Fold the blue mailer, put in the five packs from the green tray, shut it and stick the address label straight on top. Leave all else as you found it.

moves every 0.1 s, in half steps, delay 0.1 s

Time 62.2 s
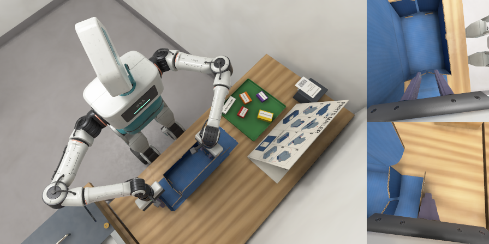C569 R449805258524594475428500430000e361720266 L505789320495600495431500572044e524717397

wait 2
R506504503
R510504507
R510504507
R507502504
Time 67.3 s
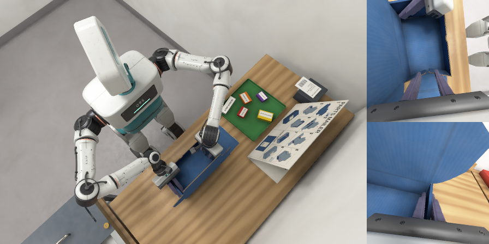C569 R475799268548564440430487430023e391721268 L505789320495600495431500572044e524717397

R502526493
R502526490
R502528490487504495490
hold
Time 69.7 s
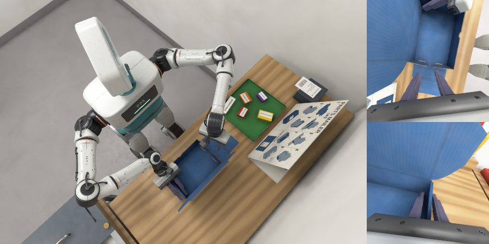C569 R475800268547565441430486430025e391721268 L515781328502599488409507542045e526713408

L565500543489434494500e506490565
L565504543487432495475
L561520542486432497500
R500512497 L555540541484434501500
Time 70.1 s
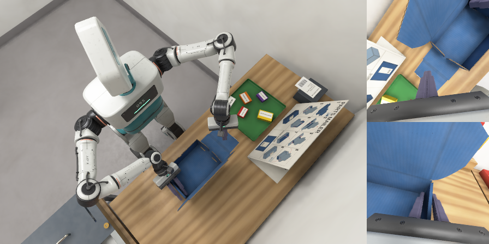C569 R475800268546565440430485430018e392721268 L530782338514597482401512490000e528712423

L550556538481434504500
L546566537480436505500
L540562531481444504500
L532550525486456505500e500520530
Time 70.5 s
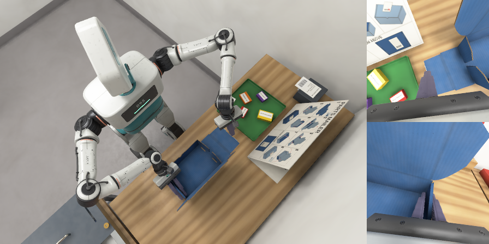C569 R475800268546565440430485430017e392721268 L540794347521595477418505443000e530718435

L517528515491476503500
L504510504497492500500
hold
hold
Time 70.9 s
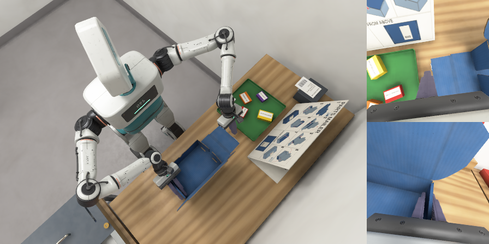C569 R475800268546565440430486430017e391721268 L543799349524594475428500431000e530721440

L501500499
hold
L503500497
hold
hold
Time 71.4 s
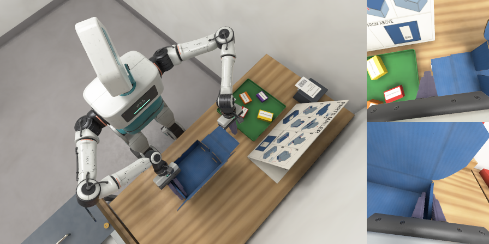C569 R475800268546565440430486430017e392721268 L544799349524594475428500431000e530721440

L500502497
hold
hold
L503518497
L506534497
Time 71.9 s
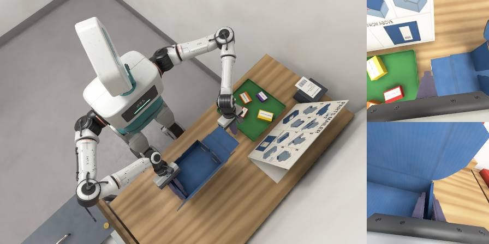C569 R475800268546565440430485430017e392721268 L544799349524594475428500431000e530721439

L504532499
L500520497
L496512496
L493504493
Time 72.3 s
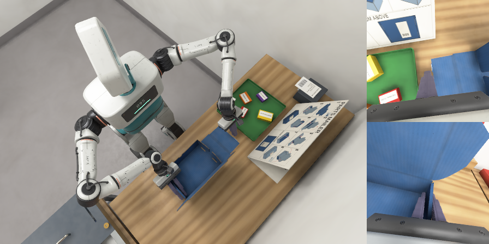C569 R475800268546565440430485430017e392721268 L544805348524594475428500431000e531723438

L492502491
L492502491
hold
L496500496
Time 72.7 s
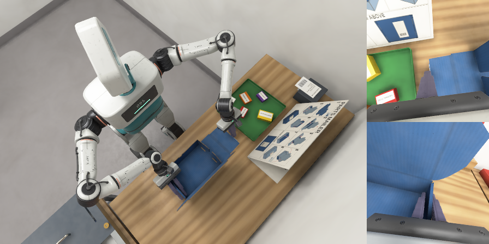C569 R475800268546565440430485430017e392721268 L543805347524594475428501431000e531723436

L496494496497502503500
L496486496496502504500
L496478496493502507500
L493474493491500511500
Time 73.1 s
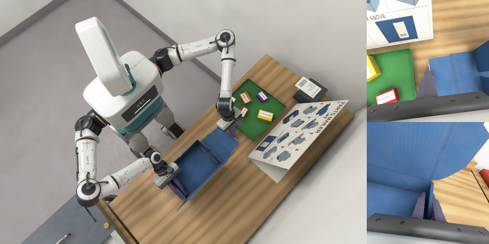C569 R475800268546565440430485430017e392721268 L543804347523594474428499431000e531723437

L492474491488500514500
L489472488485500517500
L485472484482500516500
L482472481481502518500
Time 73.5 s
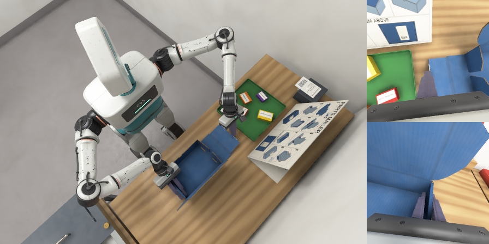C569 R475800268546565440430485430017e392721268 L542798346515593467428487431000e530724443

L478474479484502518500
L475478477487500515500
L474482475490500512500
L474488475493500510500
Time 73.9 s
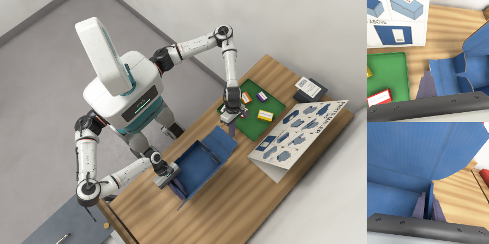C569 R475800268546565439430485431017e392721268 L538792343504590456431471434000e529725447

L473498474e502490484
L471508472501502499500
L471520472507502493500
L475528474512500489500
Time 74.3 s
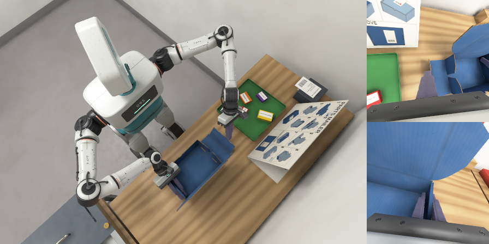C569 R475800268546565439430485431017e392721268 L533790338502589454431468435000e530723444

L485538484516498482500
L495550494522500477500
L501556501525500477500
L507552504522500479500
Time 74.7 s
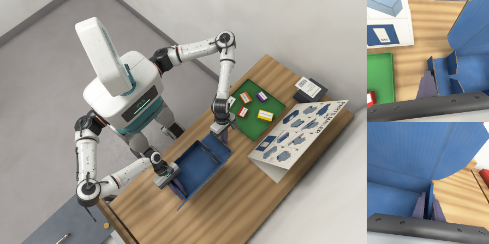C569 R475800268546565439429485431017e392721268 L530797335514593465428485432000e531720431

L504538504513500488500
L504518502
hold
hold
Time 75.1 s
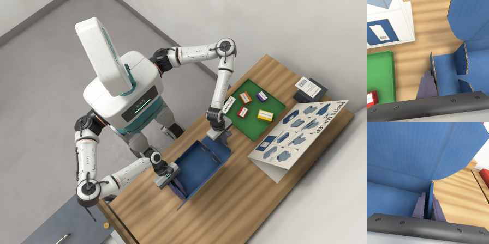C569 R475800268546565439429485431017e392721268 L531805336524594475428500431000e531720422

hold
L496502496
L493502493
L493502493
L496500496
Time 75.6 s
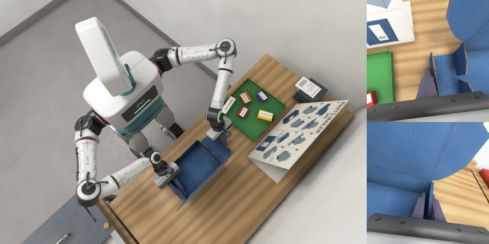C569 R475800268546565439430485431017e392721268 L530805335523594475428500431000e531720422

L497494497e496488493
L496486496e497486500
L495478494496500498500
L493472493490500498500
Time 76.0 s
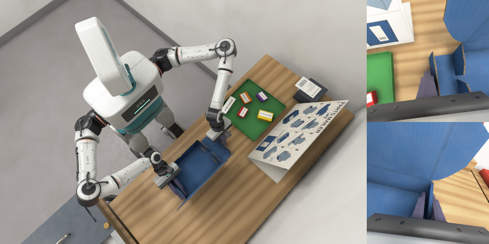C569 R475800268546565439430485431017e392721268 L530804335524594475428500431000e530718421

L488466490483500499500
L485462487476500501520
L485460487466498499500
L486460488460496499540
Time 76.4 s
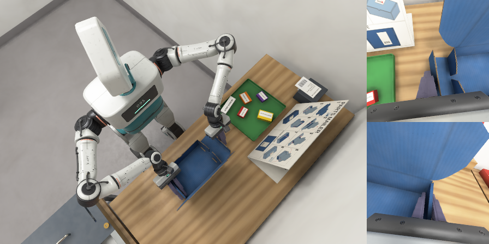C569 R475800268546565440430485430017e392721268 L528797334525590464428493431000e530718428

L488462487459496500540
R499512496 L488466487459494500540
L479468484457492504530
L477468478454490510500e497534541
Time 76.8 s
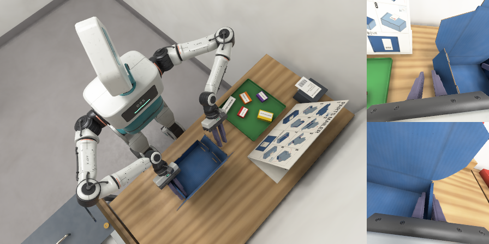C569 R475800268547565440430485430017e391721268 L525788331528575440430473434036e530723441

L481470465459492514500
L486478450464492514504
L486494436474494511500
L485508429486498505500
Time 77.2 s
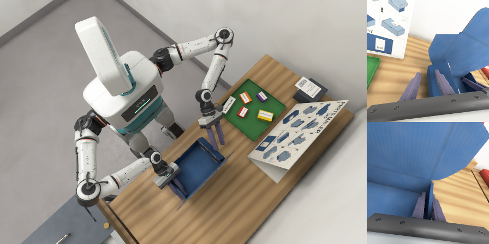C569 R475800268546565440430485430017e392721268 L521782324527555421439447441048e531730445

L489516433497498500500e511506424
L492522447506500495500e505494427
L494526467519500479500e498480419
L495530486532500467500
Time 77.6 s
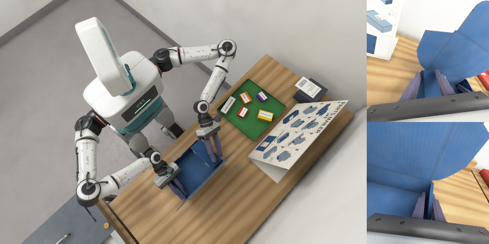C569 R475800268546565440430485430017e392721268 L518784310528552419440444443048e533732430

L496534493538500462500
L496538496539498460491
L500540500539498460500e469472397
L506538503538500462482e467472413
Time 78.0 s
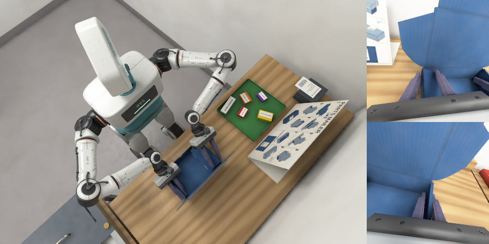C569 R475800268546565440430485430017e392721268 L517791308544561434429479433048e530726409

L515526510532500467500
L519514515523498475477
L515510510513500488500
L508510506506500497490
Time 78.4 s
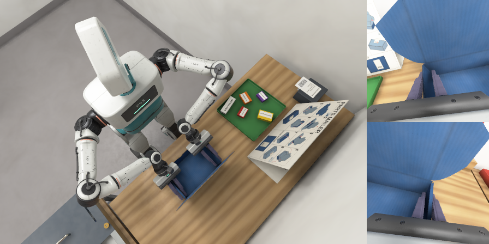C569 R475800268546565439430485430017e392721268 L519796310560562449428513432024e524722395

L508508506503498500490
L506508503504498499490
hold
hold
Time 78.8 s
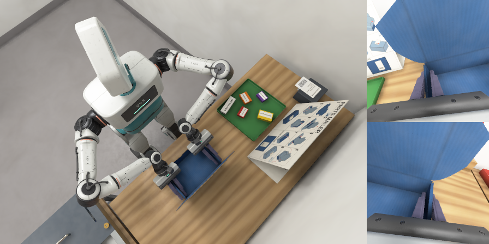C569 R475800268546565439430485431017e392721268 L520796310560562449427514433016e524722396

hold
L503506500503498497494
L503506500503498497504
hold
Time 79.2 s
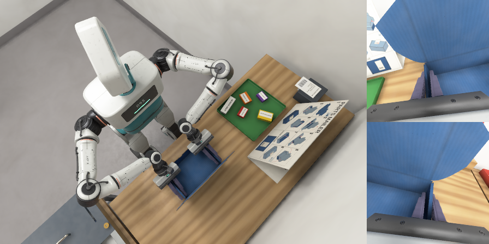C569 R475800268546565439430485430017e392721268 L520796311559562449427514433014e525722396

hold
hold
hold
hold
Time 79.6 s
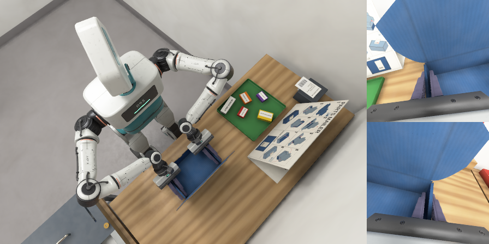C569 R475800268546565439430485430017e392721268 L520796311559562449427514433013e525722396

hold
L503514500503498497507
L503522500
L503530500
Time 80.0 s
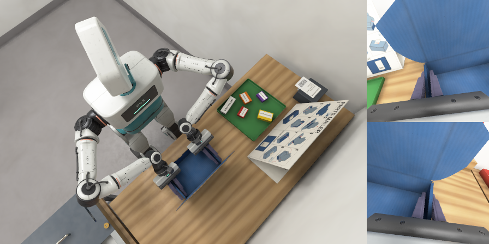C569 R475800268546565439430485431017e392721268 L520796311560562449428514433014e524722396

L501538501
L501542501
L501544501
L501546501
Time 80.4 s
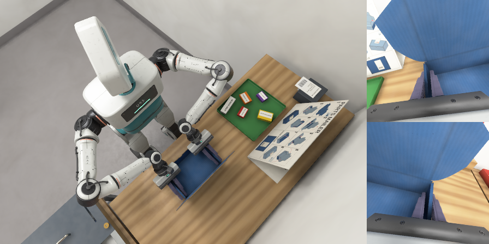C569 R475800268546565439430485431017e392721268 L520798310560560448428513432015e525724396

L501546501506498497510
L501542501504498496507
hold
hold
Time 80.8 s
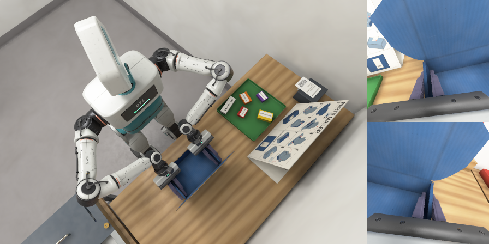C569 R475800268546565439430485431017e392721268 L520800311559564450428514433025e525724396

L504524496
L507526496e492516477
L507526496492496488490e494516479
L507526496492496488500
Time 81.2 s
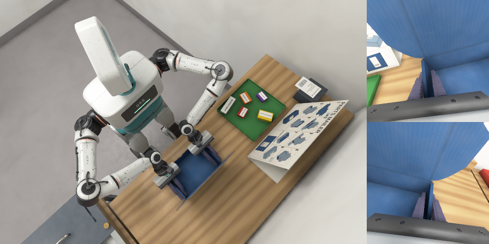C569 R475800268546565439430485431017e392721268 L520801311557567452426515434022e525723395

hold
hold
R500512497493500496533 L506526495493498487534
hold
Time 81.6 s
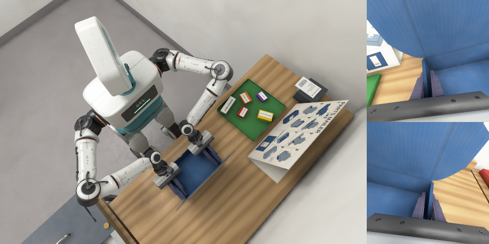C569 R475800268546565439430485431017e392721268 L520801311557567452427514433016e524723395

hold
hold
hold
hold
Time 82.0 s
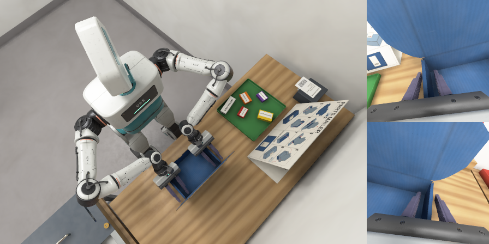C569 R475800268546565439430485431050e392721268 L520802311557567452427514433050e524723395

R500510497 L507518496
R502494496493502496500 L507492496
R502478496 L506468495
R503478497e503488503 L504466496
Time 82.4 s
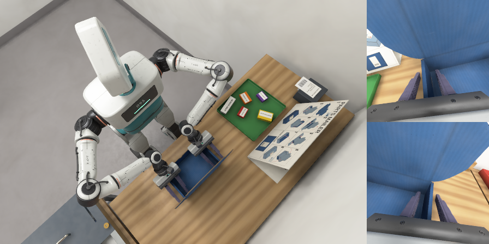C569 R475800268546565439429485431050e392721268 L520801311557567452427515433050e524723395

hold
R500498500499500499500 L501496499
hold
hold
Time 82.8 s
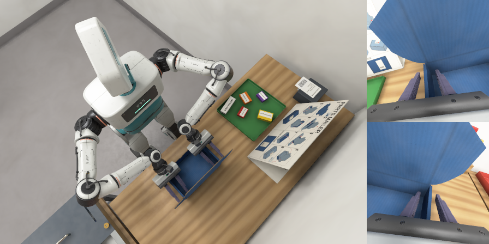C569 R475797268547562437429484431050e392719269 L520797311561563451428516432050e524722395

hold
hold
R501502499 L500502500
hold
hold
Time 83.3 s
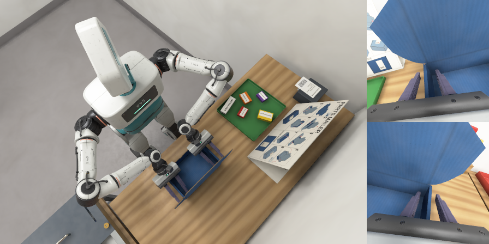C569 R475797268547562437429484432050e392719269 L520797311561562451429516432050e524722395

R500502500
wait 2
R494468508508502503500 L491468508504500510500
R484432518520504506500 L484434518508496520500
R465406524529504511500 L486412541512488530500e502438558
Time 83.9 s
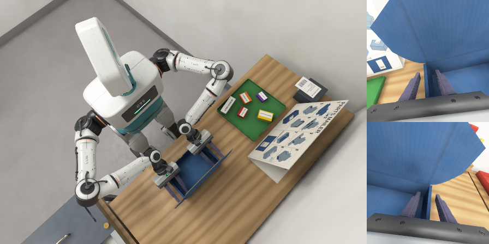C569 R475794268546564438428485432050e390717269 L520794311559564451428515432050e524720397

R445398524533502515500 L492412568516480540500
R414412523532502517500e391460509 L508440602518466546500
R386432516529502516500 L526478630518452546500
R374444512528502518500 L540500630516444537500
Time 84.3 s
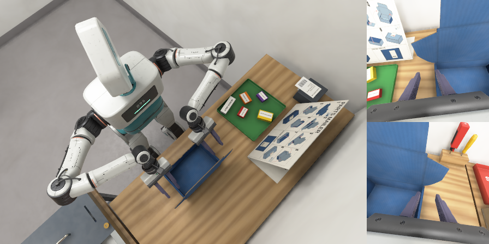C569 R462774273537581454428494431050e371707270 L519777326545583467438503422050e526710412

R372450510528502518460 L549508616512436527511
R386456511524500516460 L558516594507430516500e504508545
R408464507519500515460 L564522574503428506500e501504524
R448480503 L566524564501426501500
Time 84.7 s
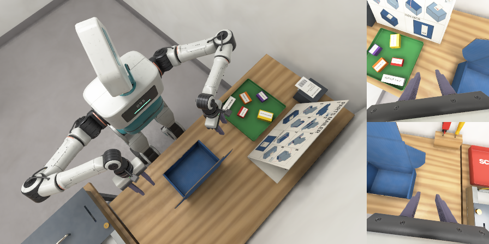C569 R435762276528591471428500430050e346711273 L529778351534594492479499402050e528712428

R482496501504502504467 L565524563503426500500
R497502500 L563524561503428500500
L562522560501428499500
L559522560501428499500
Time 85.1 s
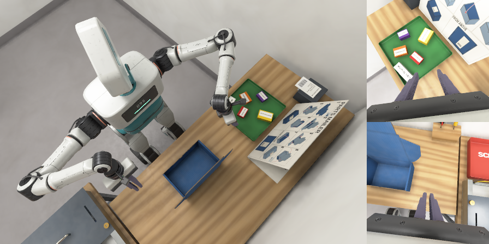C569 R429759276524594476428501431010e341713274 L543783365532594511534500406061e529715432

L558520558501432499500
L551518551500440497500e501506510
L540516539500452497500
L521508522500474500500
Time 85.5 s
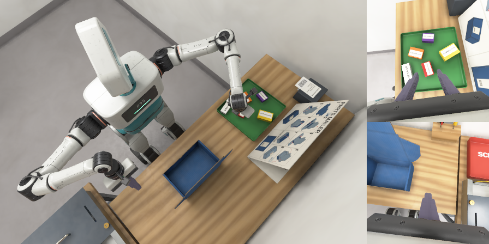C569 R429759276524594475428500431000e342713274 L555788377522594526577500436061e530718434

L507504507500492500500
hold
hold
hold
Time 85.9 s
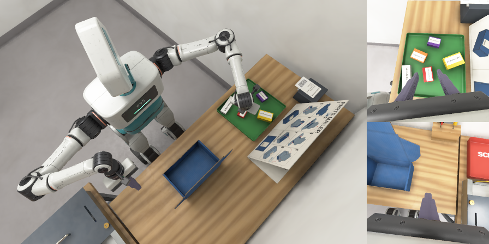C569 R429759276524594475428500431000e342713274 L558789380519594528584500446061e530719434

hold
L499498499
R500498500
hold
hold
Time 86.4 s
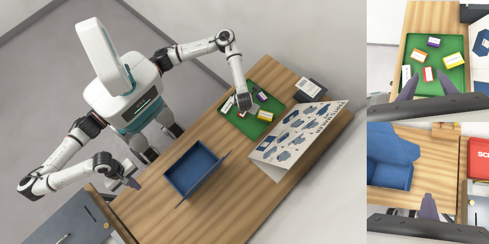C569 R429759276524594475428500431000e342713274 L558789380519594528584500445061e530718434

hold
L499534501
L498566504500500500503
L500570506500502500500
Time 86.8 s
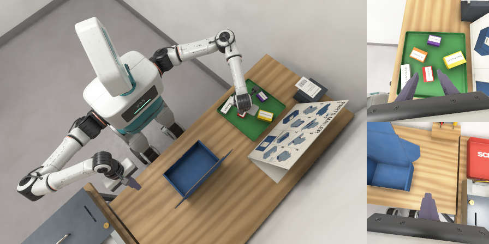C569 R429759276524594475428500431000e342713274 L558794380519594529584500445061e530720434

L500554503500502500460
L501530501500500500460
L500510500500500500460
L500502500500500500460
